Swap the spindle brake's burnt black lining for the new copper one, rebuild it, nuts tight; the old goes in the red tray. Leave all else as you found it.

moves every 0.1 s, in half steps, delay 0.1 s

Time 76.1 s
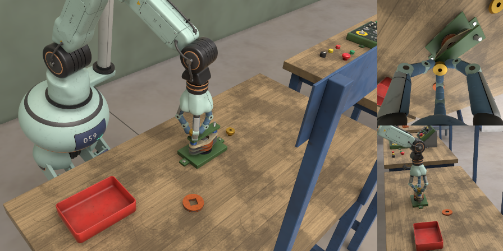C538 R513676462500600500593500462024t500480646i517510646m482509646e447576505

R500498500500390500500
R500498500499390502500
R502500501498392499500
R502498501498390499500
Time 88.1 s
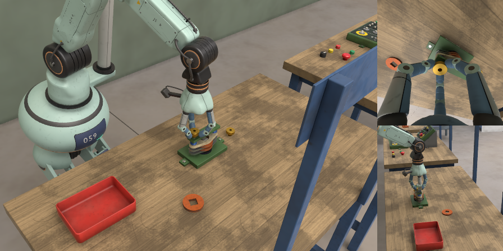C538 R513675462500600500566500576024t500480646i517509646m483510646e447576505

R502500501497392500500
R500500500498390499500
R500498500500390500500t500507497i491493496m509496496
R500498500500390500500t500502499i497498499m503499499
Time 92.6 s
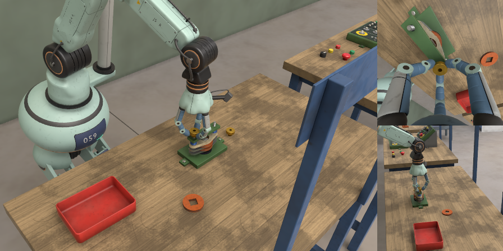C538 R513675462500600500475500403024t500480646i517510646m482510646e447576505

R500500500498390499500
R500500500500392500500
R500500500499392502500
R500500500498390499500
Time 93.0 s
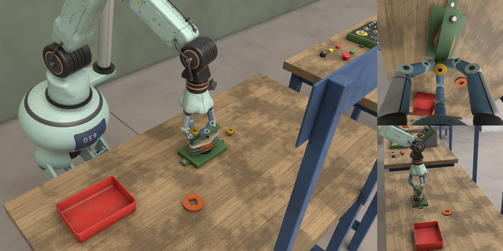C538 R513675462500600500554500416024t500480646i518509646m483510646e447576505

R500498500500392500500
R500500500499392502500
R500500500500390500500
R500498500500390500500
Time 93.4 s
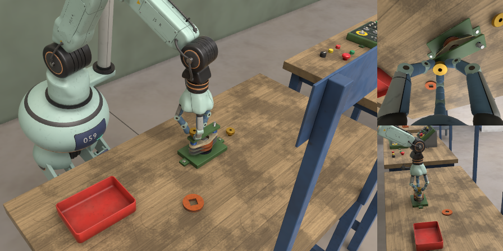C538 R513675462500600500598500482024t500480646i518509646m483510646e447576505

R500500500498390499500
R500500500498390499500
R500500500500392500500
R500500500499392502500
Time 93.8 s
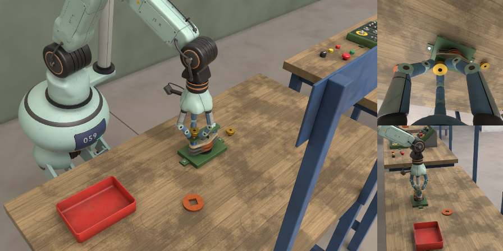C538 R513675462500600500579500561024t500480646i518509646m483510646e447576505

R500500500498392499500
R500498500498390499500
R500496500498390499500
R500496500500392500500
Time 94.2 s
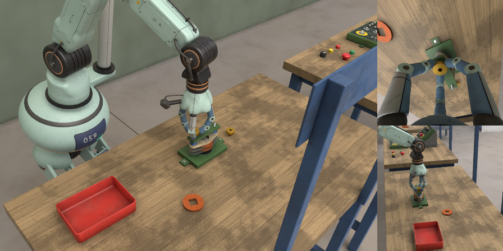C538 R513675462500600500510500600024t500480646i518509646m483510646e447576505

R500496500500390500500i487493493m511492494
R500496500498402499500
R500496500498440499500
hold
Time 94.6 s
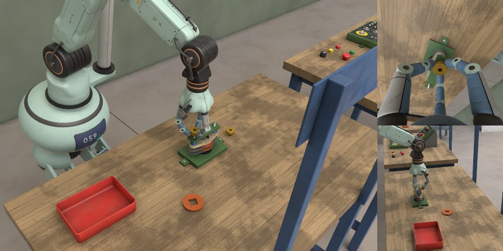C538 R513674462500600500436500577024t500480646i518509646m483510646e446575505

R500500500
hold
R500498500
R500488500
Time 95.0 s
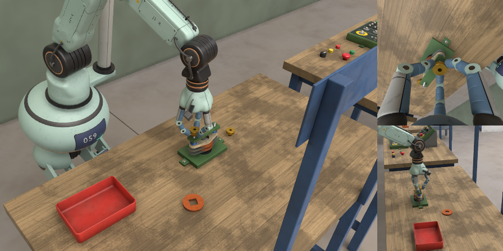C538 R513674462500600500429500571024t500480646i517509646m483509646e446575505

R497478497500506500500
R488472490500526500500
R476472479500550500500
R457478461502566501500
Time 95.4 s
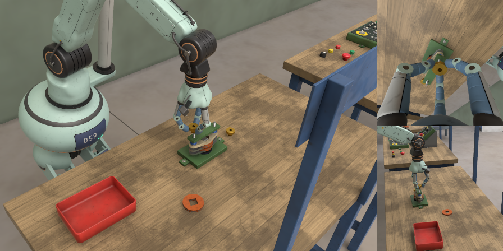C538 R511669460500600500440500580024t500480646i517509646m482509646e445574506

R443490449502572501500
R446498452500574500500
R459504462500576500500
R472524474500574503500
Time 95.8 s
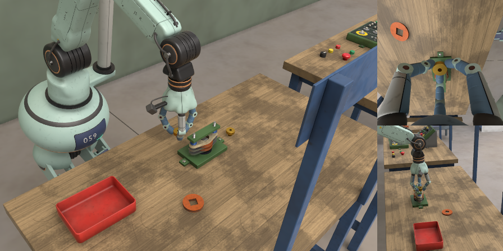C538 R500667450501600500490500600024t500480646i517509646m482509646e440573505

R481548482500574503500
R491566489500574500500
R494576495500574500500
R497578500500568500500t500510496i489492494m512494494
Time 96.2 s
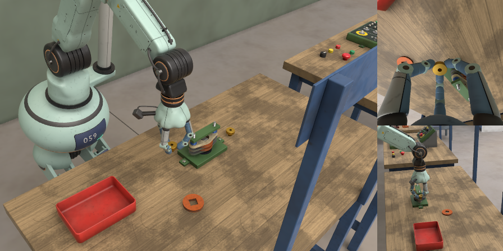C538 R496679447500600500545500589024t500480646i517509646m482509646e441574502

R500576500500556500500
R501562498500532500500
R500546500
R499530502
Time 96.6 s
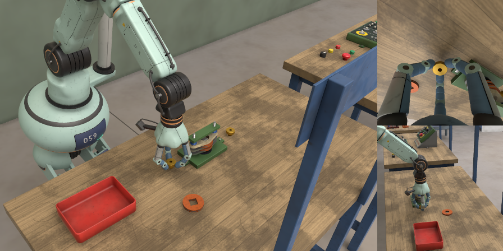C538 R496694447500600500572500569024t500480646i518508646m483510646e446579497

R500520500t500507497i491495496m508495496
R500510500t500502499i497498499m502499499
Rt500499500i501501500m499501500
Rt500496500i503501500m497502500
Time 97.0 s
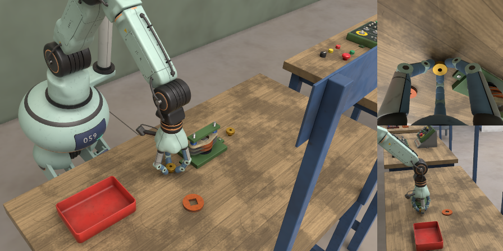C538 R496698447500600500572500569026t500479646i519509646m482510646e448581495

Ri503501500
hold
Ri502502500m498501500
Ri501502500
Rt500499500i501502500
Rt500499501m499501501
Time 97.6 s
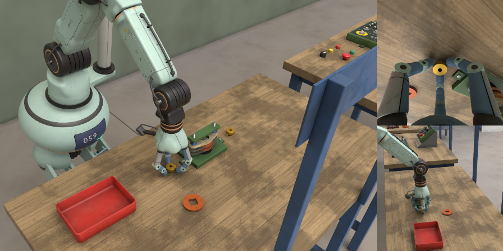C538 R496698447500600500572500570033t500475646i522511646m479512646e448581495

hold
R500496500t500492500i507505500m492504500
R500482500t500491500i508505500m492505500
R500464500t500492500i507505500
R499444502m496502500
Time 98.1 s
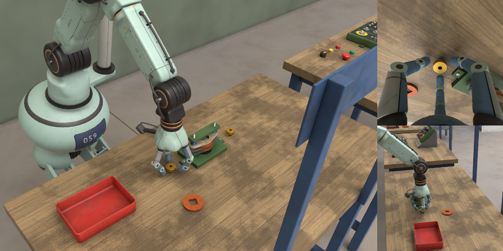C538 R496695447500600500572500570049t500467646i528516646m472516646e447580496

R502430501500508500500
R505426504500534500500
R511426509500560500500
R521432518500578500500
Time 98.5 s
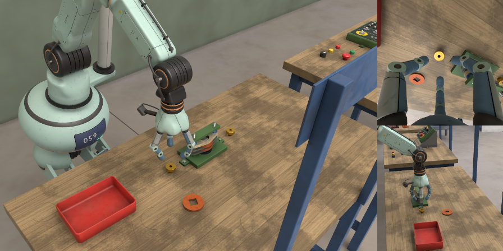C538 R497680447500600500583500556054t500465647i530518646m470517647e443576500

R532444527502586501500
R546460536503592500500
R553478542503592500500
R556490548502592501500
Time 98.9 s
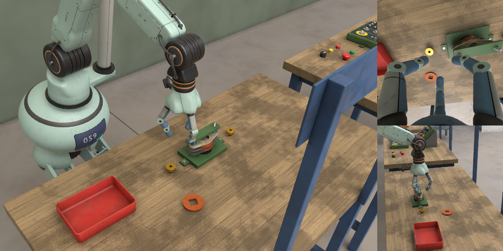C538 R505669454500600500600500493054t500465647i530518646m470517646e442573505

R558500549500590500500
R559506548501582498500
R555514544501570498500
R540524534501540498500
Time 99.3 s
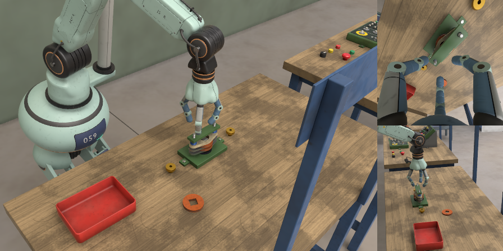C538 R518669465500600500576500435054t500465647i530518646m470517646e447575506

R524534521
R509540508
R502540501
R500532500
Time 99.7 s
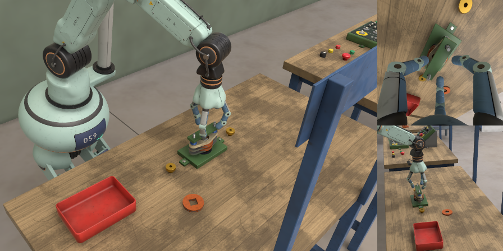C538 R522677468500600500568500427054t500465647i530518646m470517646e452578506

R500522500t500505500i496498500m504498500
hold
Rt500505500i496498500m504498500
R500500500t500505500i496498500m504498500
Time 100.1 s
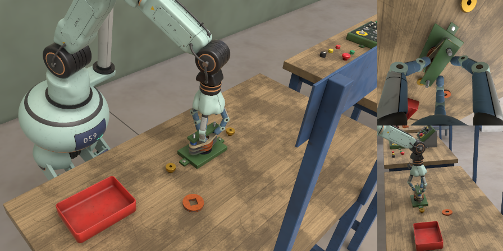C538 R522681468500600500568500427047t500469647i527516646m473516646e453579505

Rt500505500i496498500m504498500
Rt500505500i496498500m504498500
Rt500499500i496497500m504497500
Rt500499500i496497500m499500500
Ri496497500
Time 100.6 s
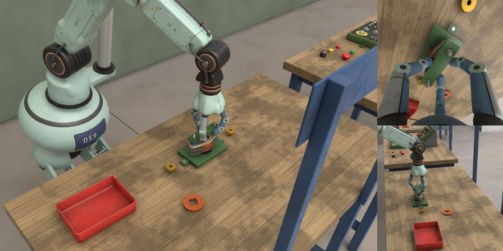C538 R522681468500600500568500427039t500473647i524515647m477514647e453579505

Ri496497500
Ri495496500
hold
Ri494495499
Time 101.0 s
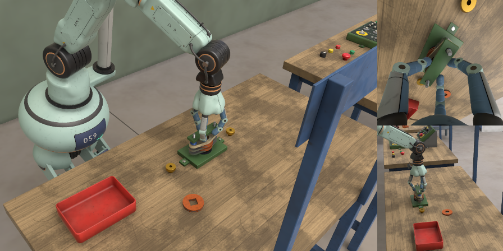C538 R522681468500600500568500427038t500471647i520513648m475515647e453579505

Ri494495499
Ri494495499
Ri494494499
Ri493494498
Ri493493498
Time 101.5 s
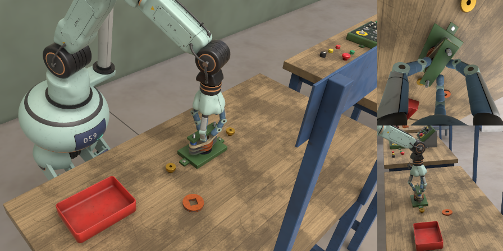C538 R522681468500600500568500427036t500471647i516512648m475515647e453579505

Ri493493498
Ri493492498
Ri493492498
Ri493492498
Ri492491497
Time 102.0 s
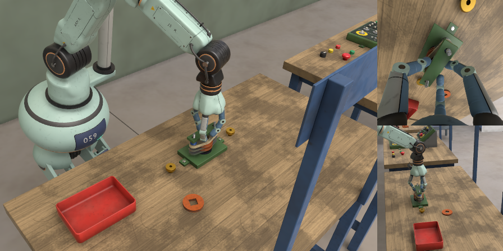C538 R523681468501600500568500427034t500471647i512511649m475515647e453579505

Rt500503499i495493497m501499500
Rt500510496i487488491m510494496
Rt500516494i480483485m518490492
Rt500520492i476481481m521488489
Ri481481484m514490493
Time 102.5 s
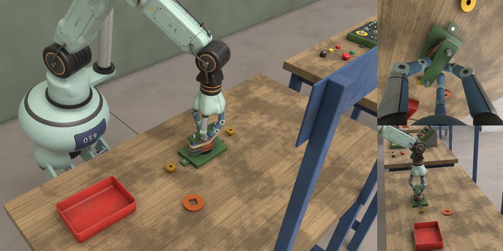C538 R523681468501600500568500427023t500472647i504511646m485511643e453579505

Rt500521491i487481488m506491496
Rt500520492i489480489m504490497
Ri489479489
R497496500
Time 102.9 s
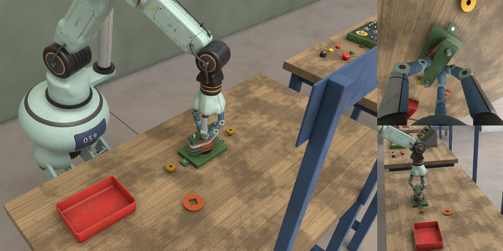C538 R523681468500600500568500427020t500473647i501510645m488511642e453579505

R497486500i490478488m503489496
R497474500
R496460502
R499452504i491477488m502488496
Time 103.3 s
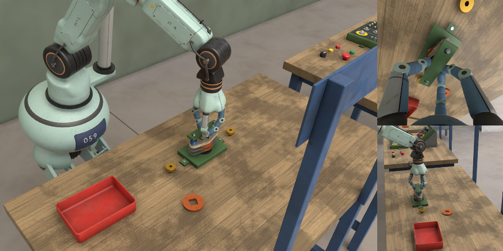C538 R523678468500600500568500427020t500472647i501510645m488510643e452579506

R508456512
R523466525t500521491i492478489m502488497
R548476543i495479490m503492497
R564486557t500523490i498479492
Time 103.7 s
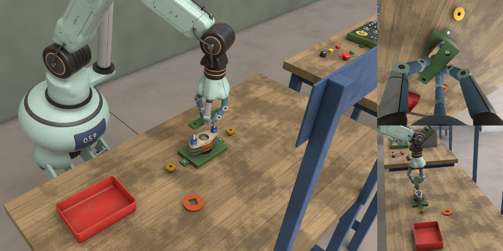C538 R526669472500600500568500427020t500470648i499508644m485507643e451577508

R572492566
R574496570i499478493m503493498
R575498569
R577500570
